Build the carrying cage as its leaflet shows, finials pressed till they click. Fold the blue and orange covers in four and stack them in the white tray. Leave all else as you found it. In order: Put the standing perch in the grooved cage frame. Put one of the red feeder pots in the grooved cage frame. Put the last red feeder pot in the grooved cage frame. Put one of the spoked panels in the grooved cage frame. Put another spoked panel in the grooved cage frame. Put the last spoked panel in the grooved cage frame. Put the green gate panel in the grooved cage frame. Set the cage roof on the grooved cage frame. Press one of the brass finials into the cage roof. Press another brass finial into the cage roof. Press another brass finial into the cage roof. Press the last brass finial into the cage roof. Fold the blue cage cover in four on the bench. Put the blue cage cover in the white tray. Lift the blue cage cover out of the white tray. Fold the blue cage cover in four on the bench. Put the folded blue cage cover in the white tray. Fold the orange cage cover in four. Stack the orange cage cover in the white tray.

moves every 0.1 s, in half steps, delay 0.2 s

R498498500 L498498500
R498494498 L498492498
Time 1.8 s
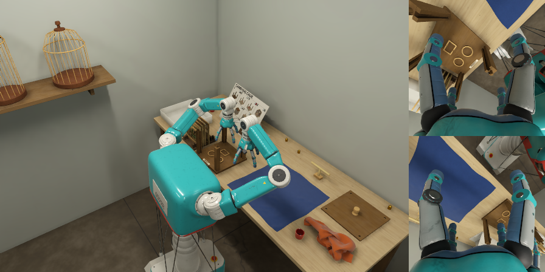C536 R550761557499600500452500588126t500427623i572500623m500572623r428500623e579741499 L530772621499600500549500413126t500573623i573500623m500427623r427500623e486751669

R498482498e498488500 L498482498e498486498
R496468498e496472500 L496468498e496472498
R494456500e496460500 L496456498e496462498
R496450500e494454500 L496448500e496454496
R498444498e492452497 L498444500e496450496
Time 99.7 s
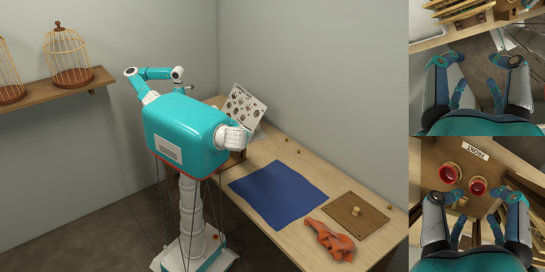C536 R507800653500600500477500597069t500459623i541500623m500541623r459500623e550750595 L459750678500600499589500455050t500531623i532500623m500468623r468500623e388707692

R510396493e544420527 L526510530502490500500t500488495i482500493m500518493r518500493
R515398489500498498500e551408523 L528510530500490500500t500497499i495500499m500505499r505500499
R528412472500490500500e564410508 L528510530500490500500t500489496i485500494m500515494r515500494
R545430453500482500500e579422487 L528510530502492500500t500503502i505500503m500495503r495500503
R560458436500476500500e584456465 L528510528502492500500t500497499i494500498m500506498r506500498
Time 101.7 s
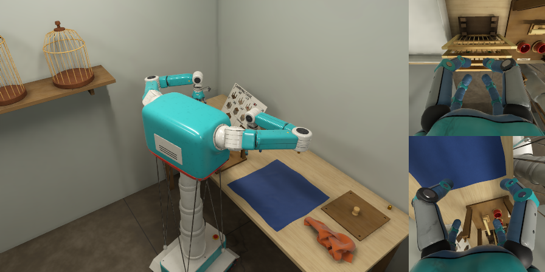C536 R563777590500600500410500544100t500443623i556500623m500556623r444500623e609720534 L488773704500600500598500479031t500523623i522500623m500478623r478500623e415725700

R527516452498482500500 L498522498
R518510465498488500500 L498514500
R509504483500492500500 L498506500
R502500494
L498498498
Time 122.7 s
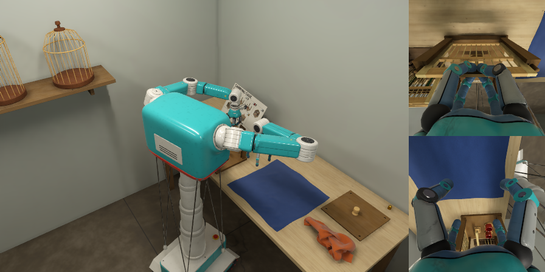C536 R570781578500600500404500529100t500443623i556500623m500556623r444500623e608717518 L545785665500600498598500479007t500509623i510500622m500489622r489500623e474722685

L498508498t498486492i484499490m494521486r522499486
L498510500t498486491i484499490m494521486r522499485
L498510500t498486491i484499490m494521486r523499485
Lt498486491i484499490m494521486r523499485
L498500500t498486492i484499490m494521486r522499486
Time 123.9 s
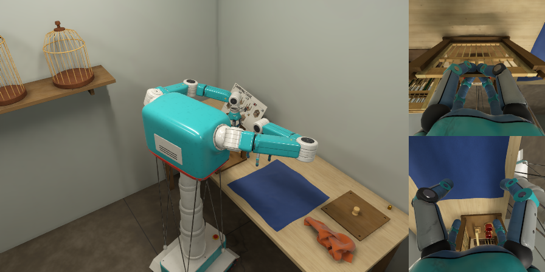C536 R570781578500600500404500529100t500443623i556500623m500556623r444500623e608717518 L545789665500600498598500479007t500509623i510500622m500489622r489500623e475725685

L498504498t498486492i484499490m494521486r522499486
L498504500t498486492i484499490m494521486r522499486
L498504500t498486492i484499490m494521486r522499486
L498506500t498486491i484499490m494521486r522499485
L498506500t498486491i484499490m494521486
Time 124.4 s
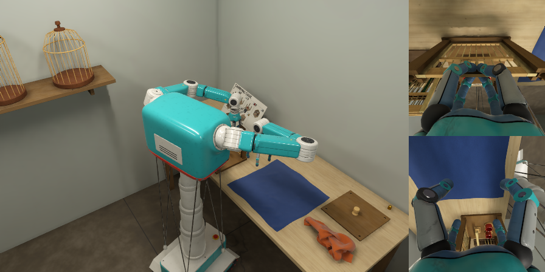C536 R570781578500600500404500529100t500443623i556500623m500556623r444500623e608717518 L545791665500600498598499479007t500509623i510500622m500489622r489500623e474726684

L498498500t498486491i484499490m494521486
Lt498486492i484499490m494520487r522499486
Lt498486492i484499490m494521486r522499486
Lt498486492m494520487r522499486
Lt498486491i484499490m494521486
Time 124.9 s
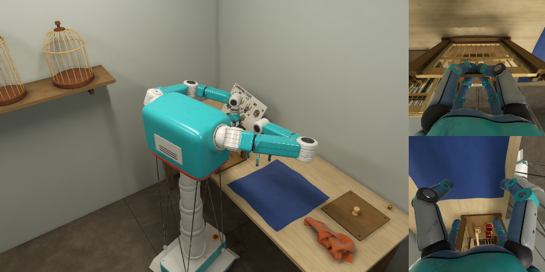C536 R570781578500600500404500529100t500443623i556500623m500556623r444500623e608717518 L545791665500600498598499479008t500510623i510500622m500488622r488500623e475726684

Lt498486491i484499490m494521486
Lt498487492i485499491m498519488r520499487
Lt499494497i493500496m497509495r510500495
Lt500501500i501500500m500499500r499500500
Lt500502500i502500500m500498500r498500500
Lt500503500i503500500m500497500r497500500
Lt500503500i503500500m500497500r497500500
Lt500506500i505500500m500495500r495500500
Li505500500m500494500
Lm500497500r498500500
Lm500500501
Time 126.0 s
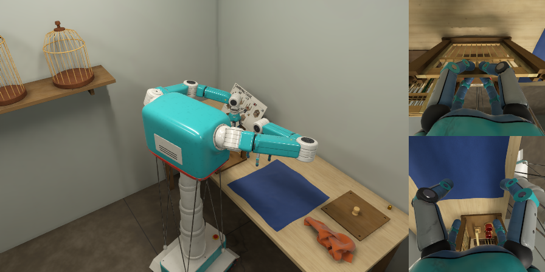C536 R570781578500600500404500529100t500443623i556500623m500556623r444500623e608717518 L544792665500600498598500479019t500516623i515500623m500483622r483500623e474726684

Lm500501501
hold
hold
L500476498
L498452498
L492430501502498500500
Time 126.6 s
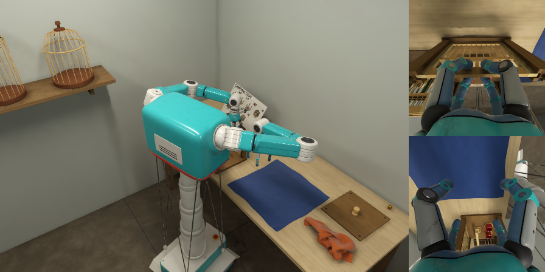C536 R570781578500600500404500529100t500443623i556500623m500556623r444500623e608717518 L545790665500600498598500479023t500518623i518500623m500482623r482500623e475725685

L481424509
L458442523502500500500
L436466534
L423486543
L421494543
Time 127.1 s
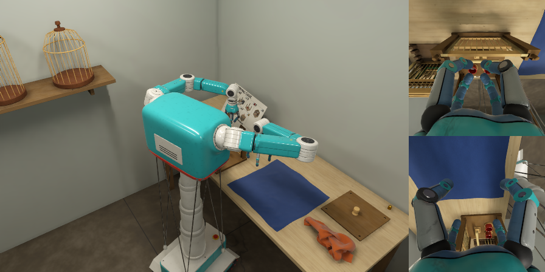C536 R570781578500600500404500529100t500443623i556500623m500556623r444500623e608717518 L536775670500600500598500479023t500518623i518500623m500482623r482500623e466717692

L421498543
L421498543
L421496543
L421498543
L421498543
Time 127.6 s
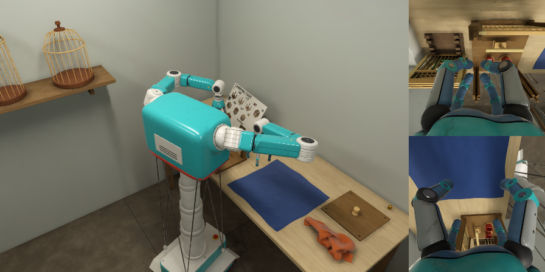C536 R570781578500600500404500529100t500443623i556500623m500556623r444500623e608717518 L514775683500600500598500479023t500518623i518500623m500482623r482500623e445715700

L421498543
L421496543
L421498543502500500500
L425510543
L433526540
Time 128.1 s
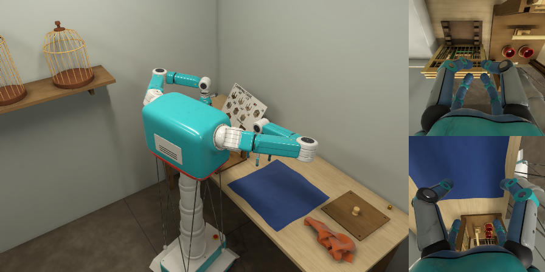C536 R570781578500600500404500529100t500443623i556500623m500556623r444500623e608717518 L495775693501600500598499479023t500518623i518500623m500482623r482500623e422712702

L456542529500500502500
L477550517
L492544507
L496532504
L496516502
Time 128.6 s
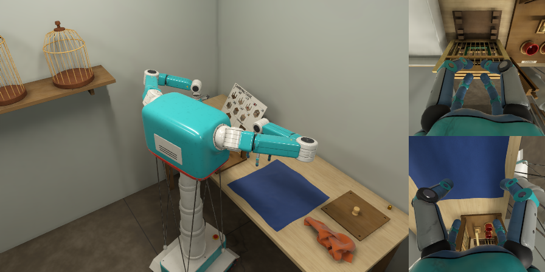C536 R570781578500600500404500529100t500443623i556500623m500556623r444500623e608717518 L484786700500600500598500479023t500518623i518500623m500482623r482500623e413715701

hold
hold
hold
L494498496
L486500493
L482500493
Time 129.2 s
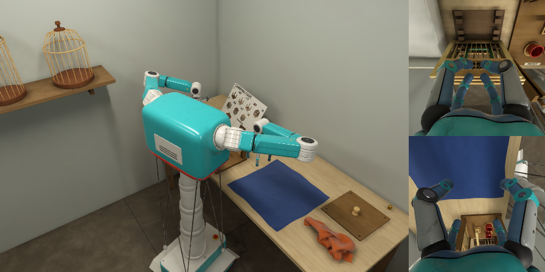C536 R570781578500600500404500529100t500443623i556500623m500556623r444500623e608717518 L483788700500600500598500479023t500518623i518500623m500482623r482500623e413716701

L484500493
hold
L496498496
L498498498
hold
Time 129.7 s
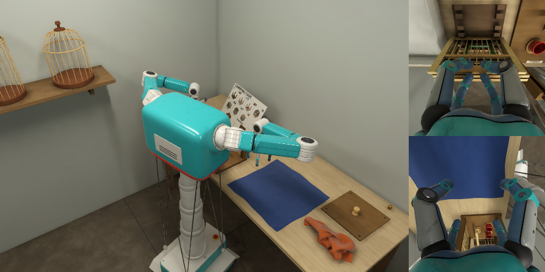C536 R570781578500600500404500529100t500443623i556500623m500556623r444500623e608717518 L481789699500600500598500479023t500518623i518500623m500482623r482500623e410716700

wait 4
L500500500
L500502500
L498502498
L498502498
hold
L498498498
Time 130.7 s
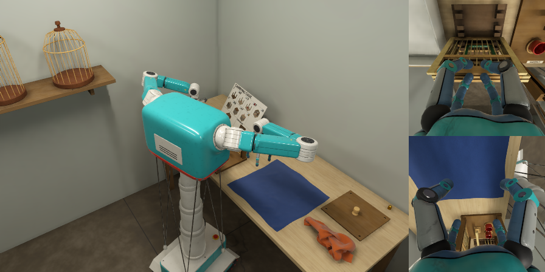C536 R570781578500600500404500529100t500443623i556500623m500556623r444500623e608717518 L481790699500600500598500479023t500518623i518500623m500482623r482500623e410716700

hold
L500498500
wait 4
L502498502m500499500r499500500
L506498502
L508498504
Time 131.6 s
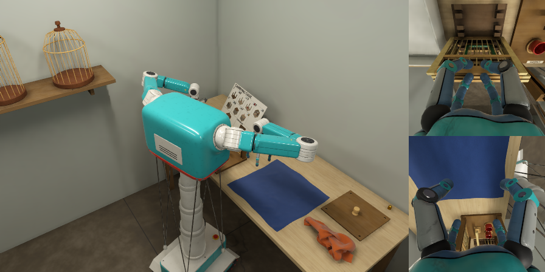C536 R570781578500600500404500529100t500443623i556500623m500556623r444500623e608717518 L481790700500600500598500479023t500518623i518500623m500482623r482500623e411716700

L506500504
L506500504
L506500502r500500501
L506500502r499500501
L506500504m500499501
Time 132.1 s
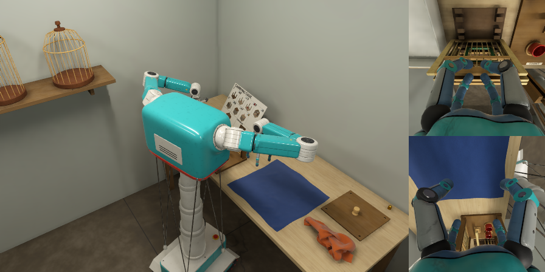C536 R570781578500600500404500529100t500443623i556500623m500556623r444500623e608717518 L483790701500600500598500479023t500518623i518500623m500482623r482500623e412717700

L506500504
L506500504
L506500504r498500501
L508500504
L508500504
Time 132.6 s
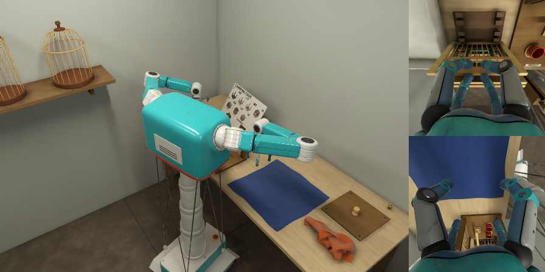C536 R570781578500600500404500529100t500443623i556500623m500556623r444500623e608717518 L485789702500600500598500479023t500518623i518500623m500482623r482500623e414717701

L506500502r498500502
L504500502m500499501
L504500502
L502500502
L500500500r497500501
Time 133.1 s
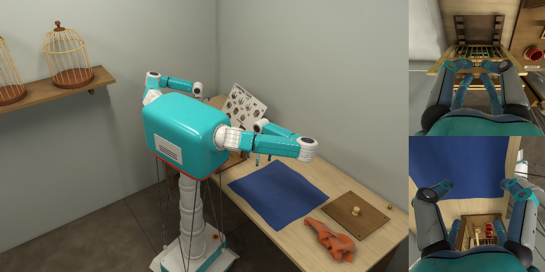C536 R570781578500600500404500529100t500443623i556500623m500556623r444500623e608717518 L487789703500600500598500479023t500518623i518500623m500482623r483500623e416718701

hold
hold
L498496498r497500501
L498494498
L500492500r498500500
L500490500m500500499r501500499
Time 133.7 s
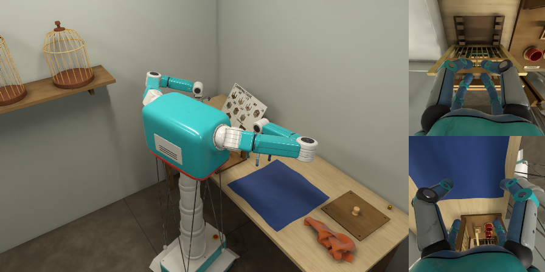C536 R570781578500600500404500529100t500443623i556500623m500556623r444500623e608717518 L487789703500600500598500479023t500518623i518500623m500481624r480500624e416717701

hold
L498496498
hold
hold
L492498496t500503500i503500500m500497500r498500499
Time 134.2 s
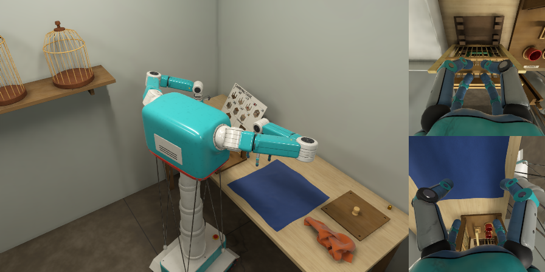C536 R570781578500600500404500529100t500443623i556500623m500556623r444500623e608717518 L487788703500600500598500479023t500518623i518500623m500481623r481500623e416717701

L488498493r498500499
L485498491r498500500
L487498491
L490498493
hold
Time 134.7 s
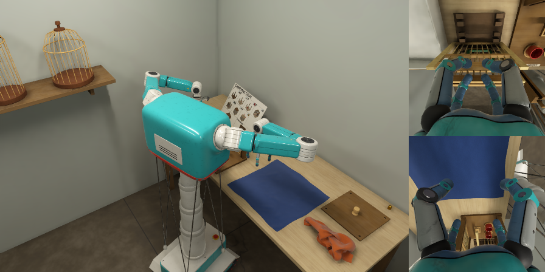C536 R570781578500600500404500529100t500443623i556500623m500556623r444500623e608717518 L484788702500600500598500479029t500521623i521500623m500479623r479500623e413716701

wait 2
L500500500
L500504500
L500506498
L500508498
L500510498
